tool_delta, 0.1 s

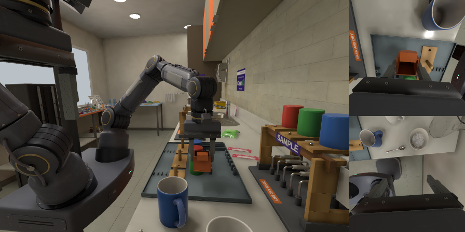R -183 38 214, 0 100 0, -13 0 -99, 110. L 82 230 502, 0 100 0, -99 0 13, 52. Base. Camera 341, -1 18 98, 100 3 0

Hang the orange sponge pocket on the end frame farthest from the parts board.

R500500500 L501500484500500500497 B500500500
